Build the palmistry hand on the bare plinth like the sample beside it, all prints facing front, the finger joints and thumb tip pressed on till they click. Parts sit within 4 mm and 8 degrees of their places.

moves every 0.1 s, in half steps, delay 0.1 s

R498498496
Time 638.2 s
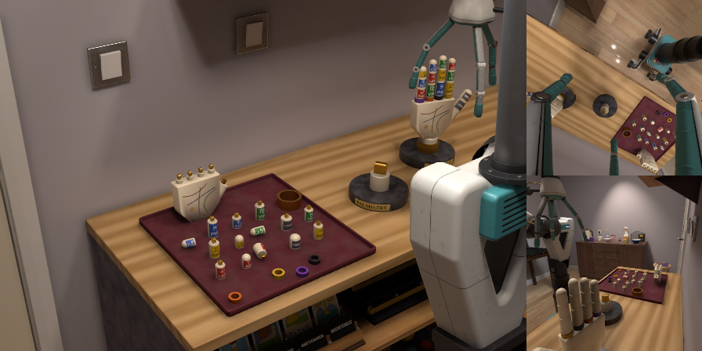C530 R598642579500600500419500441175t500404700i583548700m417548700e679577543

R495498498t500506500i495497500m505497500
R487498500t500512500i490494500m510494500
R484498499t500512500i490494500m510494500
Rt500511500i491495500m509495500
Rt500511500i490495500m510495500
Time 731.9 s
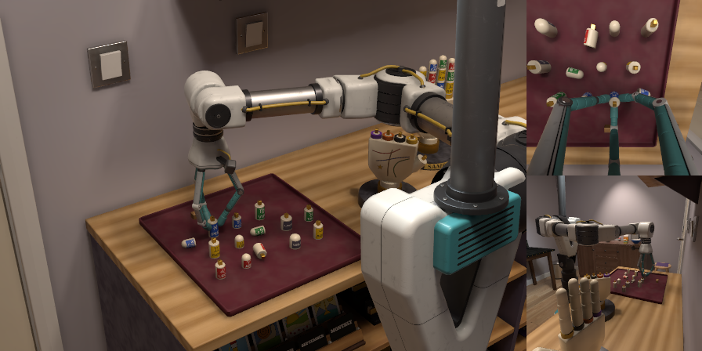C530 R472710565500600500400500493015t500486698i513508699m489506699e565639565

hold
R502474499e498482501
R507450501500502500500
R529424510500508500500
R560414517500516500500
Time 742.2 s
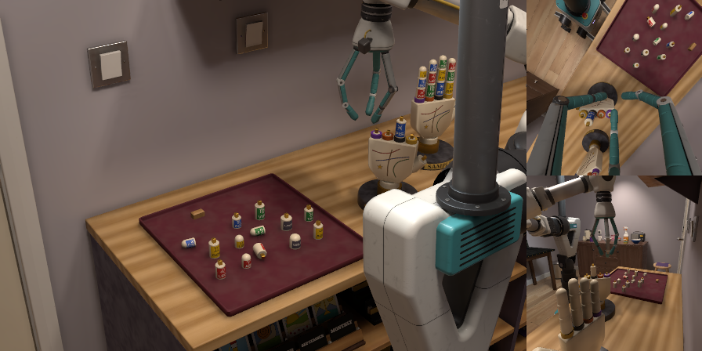C530 R551659588497600497436501576033t500477699i520511699m480511699e636619563

R374544453502468499500
R378562465502468499500
R382576478503468501500
R386586487503468501500
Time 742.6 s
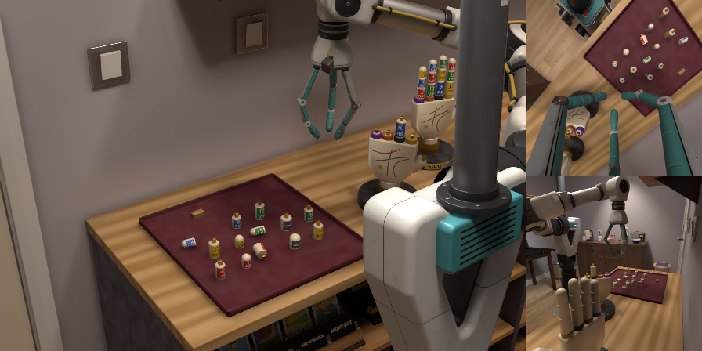C530 R530667581499600497423501564033t500477699i520511699m480511699e620619568

R390592494503470501500
R392594498504470500500e409538509
R395596500504470500500e409538505
R399594499504472500500e407538501
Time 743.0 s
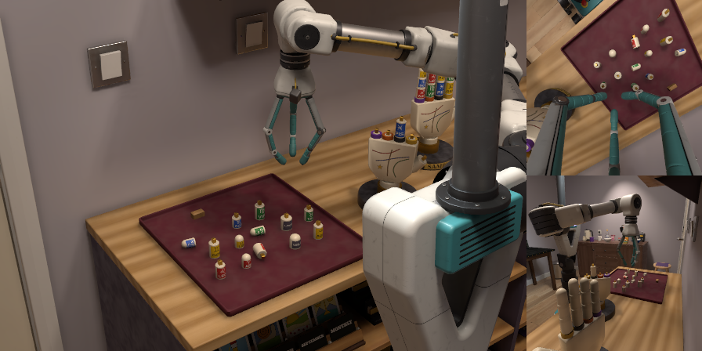C530 R513682581500600498413501550033t500477699i520511699m480511699e605625571

R406590500504474500500e414540498
R428580500503480501500
R454566498503486501500
R479542497
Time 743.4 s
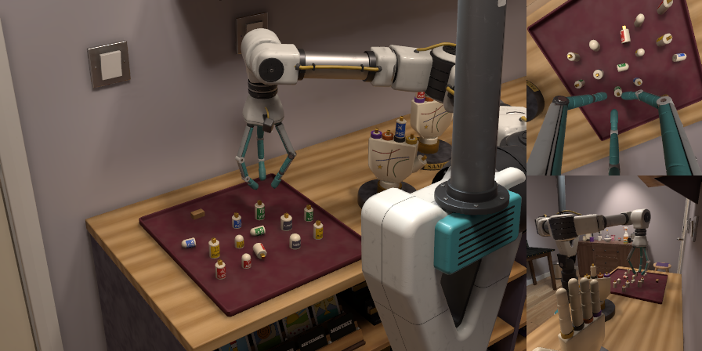C530 R499697582501600500407501537033t500477699i520511699m480511699e590630571

hold
hold
hold
hold
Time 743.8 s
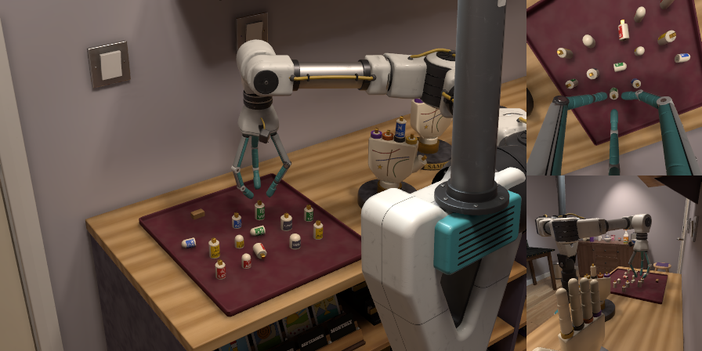C530 R497701582500600500406500535033t500477699i520511699m480511699e588633571

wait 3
R499512498
R499528498
R501544497
R501548497
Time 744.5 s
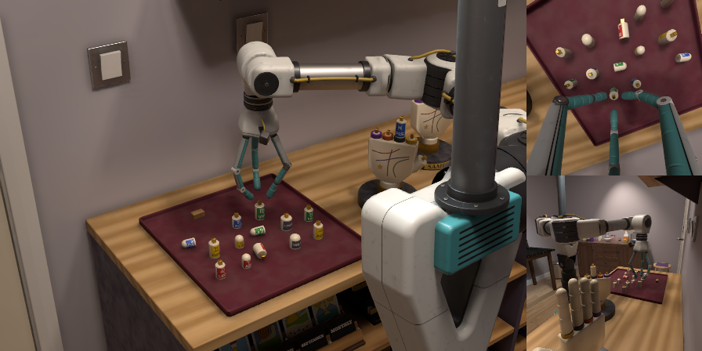C530 R497702582500600500407500536033t500477699i520511699m480511699e588634571

R501542497
R501532497500500500500
R501520497
hold
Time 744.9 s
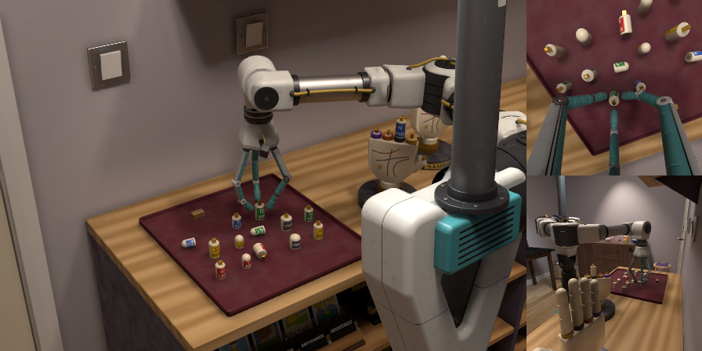C530 R497710582500600500407500536033t500477699i520511699m480511699e589638570

hold
hold
Rt500503500i498499500m502499500
Rt500508500i493496500m507496500
Rt500505500i491495500m509495500
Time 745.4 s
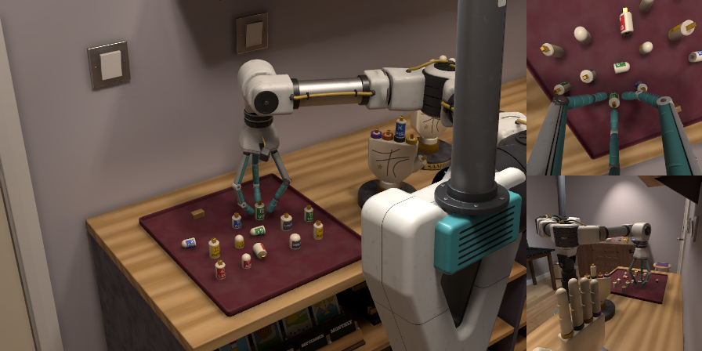C530 R497711582500600500407500536032t500478700i520511699m480511699e589638570

Rt500505500i496498500m504498500
Rt500501500
Rt500508497i491495496m509495496
Rt500514495i481489492m518489492
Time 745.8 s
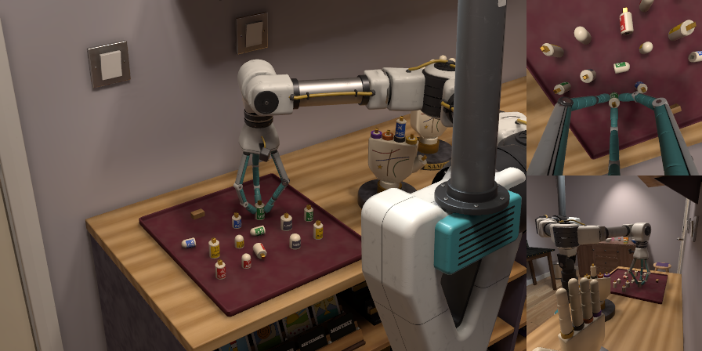C530 R497711582500600500407500536019t500484700i514508700m486508700e589638570

Rt500519493i476486489m524486489
Rt500517494
hold
Rm523488490
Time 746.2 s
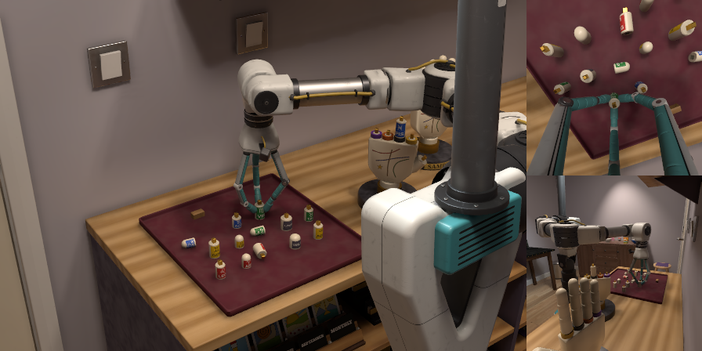C530 R497711582500600500407500536015t500486698i512508699m488507698e589638570

hold
hold
R501476497
R505450497500502500500
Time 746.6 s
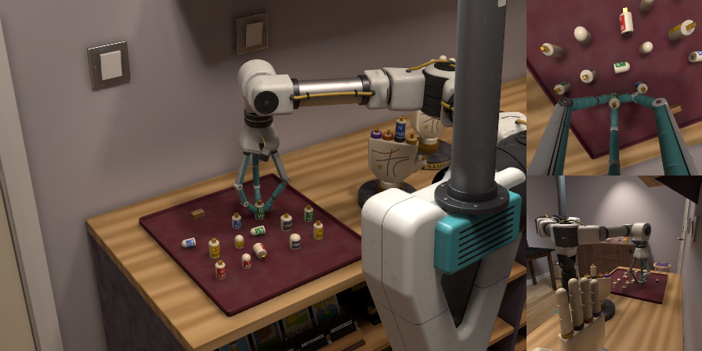C530 R497711582500600500407500536015t500487698i512508699m488507698e589638570

R525422497500510500500e524462504
R549406496500518500500e547454506
R578402495500528500500
R599406493500536500500
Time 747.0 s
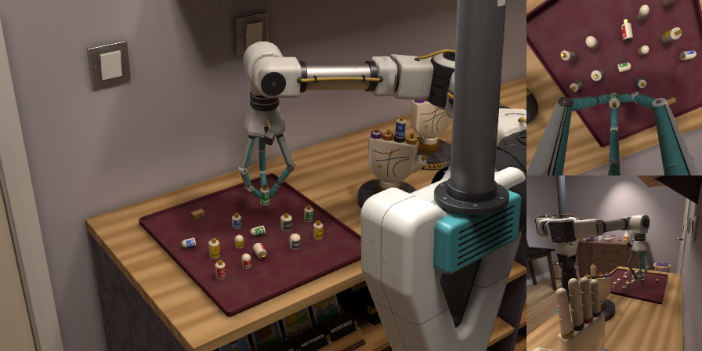C530 R502700582500600500409500541015t500487698i512508699m488507698e592634571

R611412494499540498500
R616416496499542498500
R617418502499544498500
R616418509499544498500
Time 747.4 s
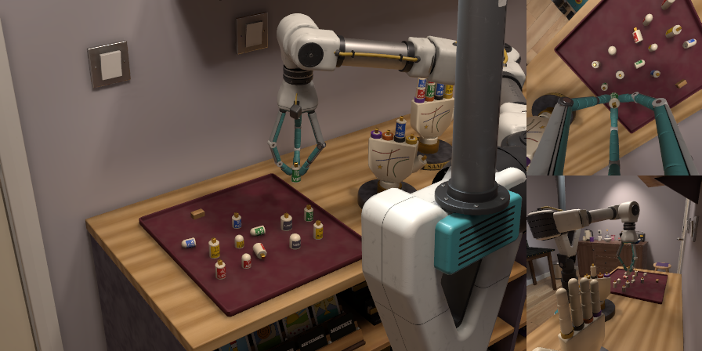C530 R519686581500600500420500560015t500487698i512508699m488507698e607628571

R615420521499544498500e601470479
R615420530499544498500e595470475
R613424540499544498500m524489490
R610426551499544498500
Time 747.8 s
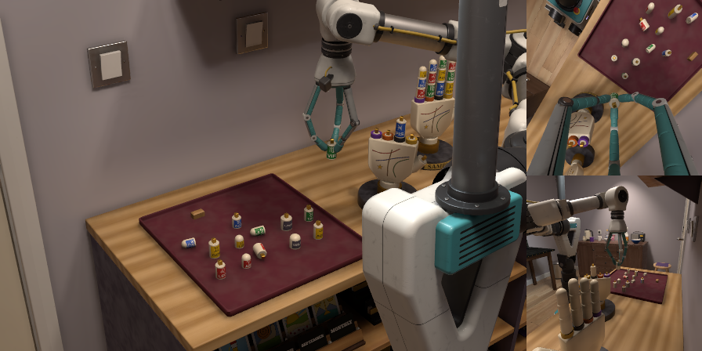C530 R538673585500600500437500578015t500487698i512508699m488507698e624623568

R607430559499544498500
R605434564499542498500
R602436566500542500500
R596442564502540499500e547484479
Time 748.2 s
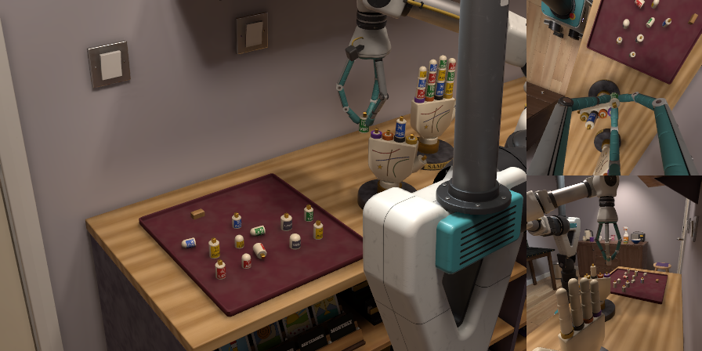C530 R555663594500600499457501590015t500487698i512508699m488508698e635620563

R577464551502532499500e539482480
R554490536501522497500e529486486
R529504517
hold
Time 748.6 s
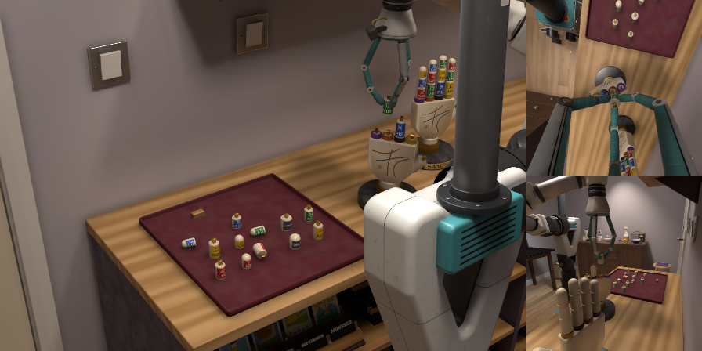C530 R567658602500600499473501596015t500487698i512508699m488508698e642618560

R504500500502502499500
R501498497
hold
hold
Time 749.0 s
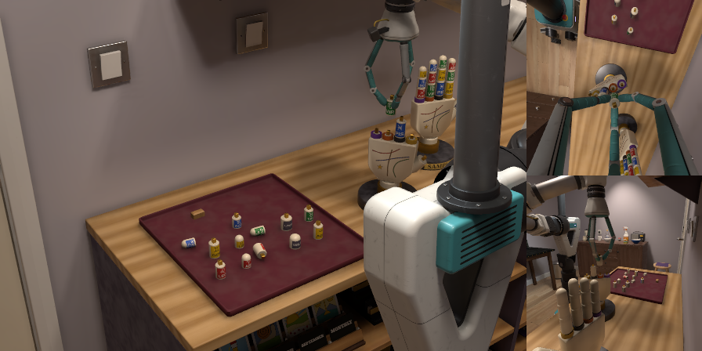C530 R569658603501600500475500597015t500487698i512508699m488508698e643617559

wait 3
R496510487501496502500
R494526479503492501500
R494538479503492501500
R497542486
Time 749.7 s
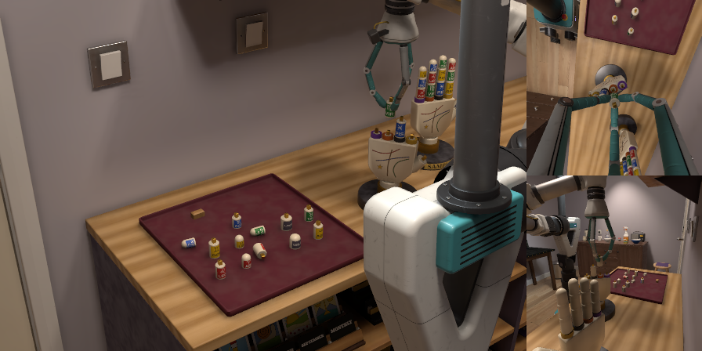C530 R568660602500600500473500596015t500487698i512508699m488508698e644618559

R496536493
R498528496
R500524496i476488490
R500524496
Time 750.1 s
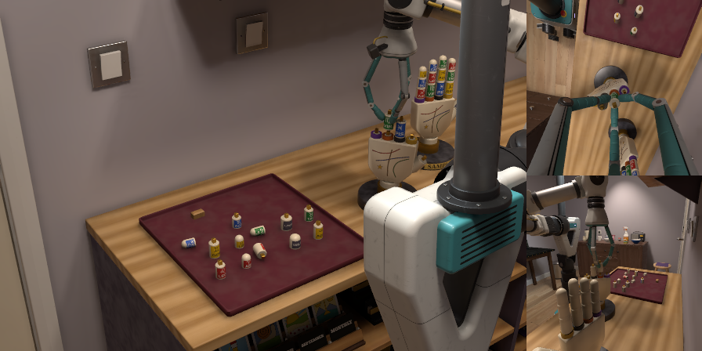C530 R568667601500600501471499596015t500487698i512508699m488508698e645620559

R500528496
R499534498
R499530498
hold
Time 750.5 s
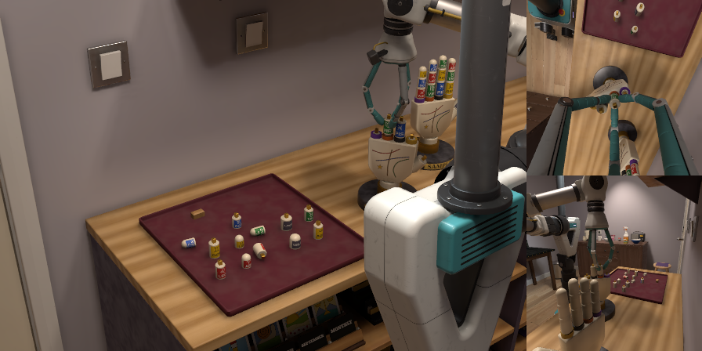C530 R568669601500600502471498596015t500487698i512508699m488508698e646622558

R501514497t500516494i478486490m522486490
R501508497
R501502497
R499498498
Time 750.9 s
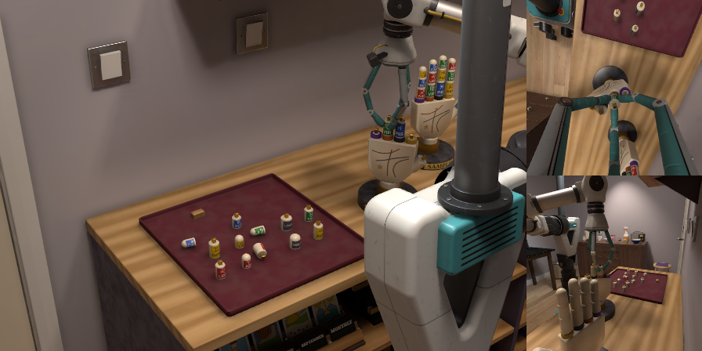C530 R568670601500600502471498596015t500487698i511508698m487507698e646622558

R498498496
R500498496
R500498496
hold
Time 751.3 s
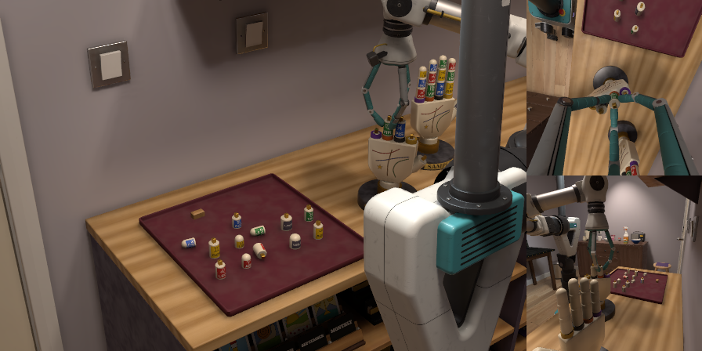C530 R568670601500600501471499596015t500487698i511508698m487507698e646622558

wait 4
Rt500509497i489493496m512494496
Rt500499500i500500501m500500501
Ri501500500m499500500
Rt500499500i501501500m499500500
Rt500498500i501501499m499501499
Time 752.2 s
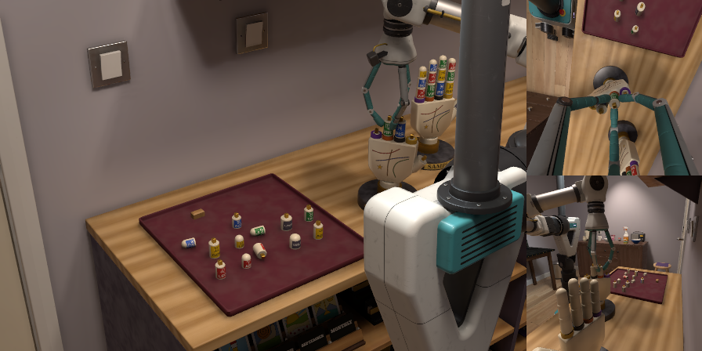C530 R568670601500600501471499596018t500485698i513509699m486508699e646622558

Rt500498500i502501500m498501500
Rt500498500
Ri502501500
R498484496t500498500i503501500m499501500
R497460495t500497501m498501501
R490446489501488502500t500497501i502500501
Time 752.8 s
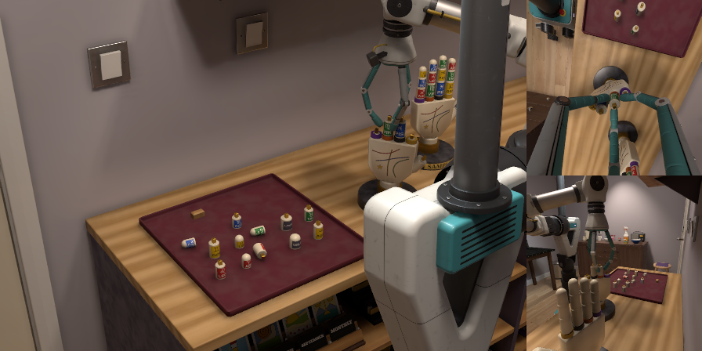C530 R568670601500600501471499596024t500482698i516511699m484509699e646622558

R480450481503464501500
R471468472504440500500i501500501e489488505
R463488467504424500500e487492504
R459502462506416499500e491498504
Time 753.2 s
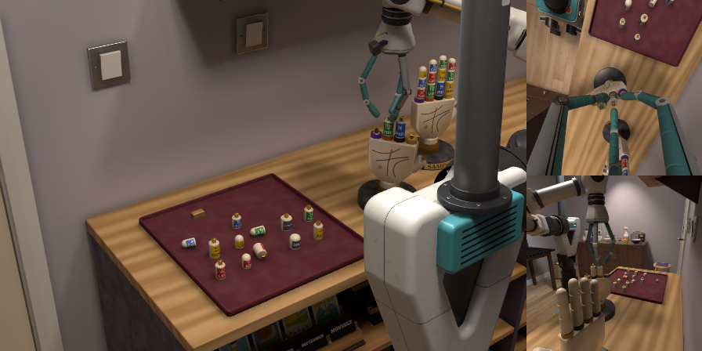C530 R565663599499600502457498590029t500480699i518511700m482510700e644620559

R458512460505412497500t500499501e487502506
R457516459505412497500
R455518460505410497500
R457518459505410497500
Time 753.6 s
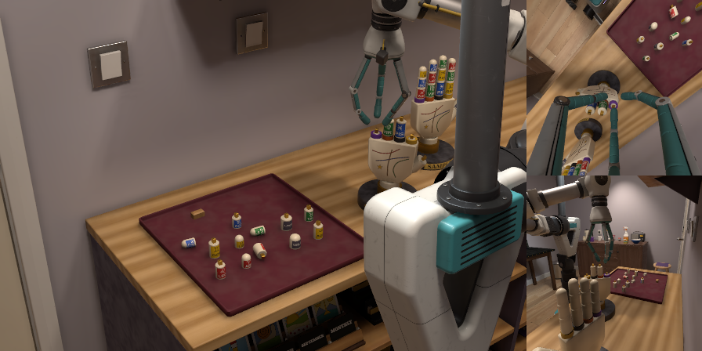C530 R559664594499600505421496561029t500479700i518511700m482510700e642619560

R457520459505410497500
R457520459504412496500
R455522460506412495500e482506509
R457520459506412495500e484504508
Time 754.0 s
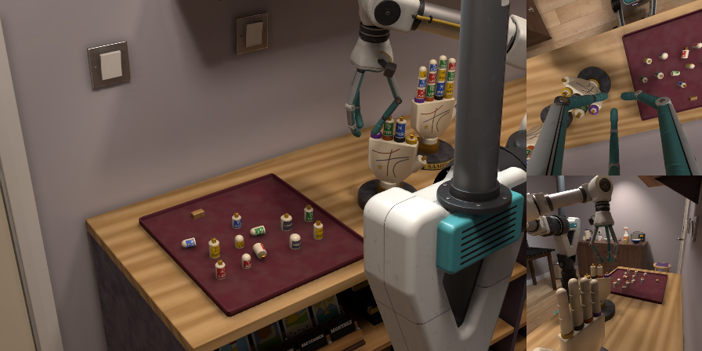C530 R552668588498600507401497515029t500478700i518511700m482510700e639621562

R457522459508410494500
R457522459506410495500
R457524459508410494500
R458522460507412492500
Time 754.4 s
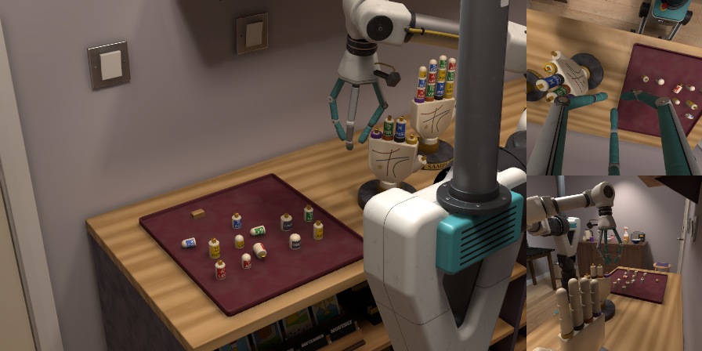C530 R545671582497600509406500467029t500478700i518511700m482510700e635621564

R458522460507412492500
R458522460507412492500e471508510
R458524460507410492500e473508509
R457522459509410491500e473506509
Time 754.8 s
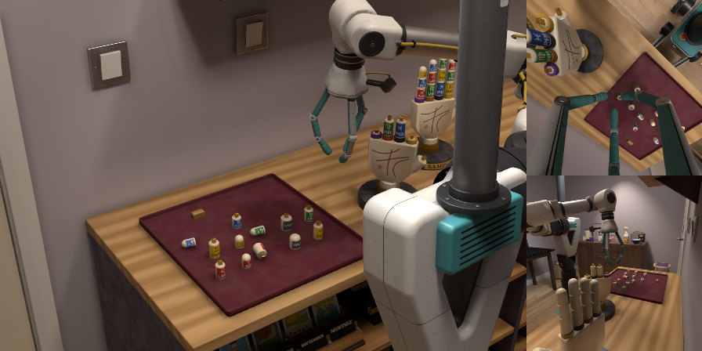C530 R538676576496599512433506426029t500478700i518511700m482510700e630623566

R457524459509412491500e469506509
R455524460508412489500
R458524460508412489500
R458522460510412488500
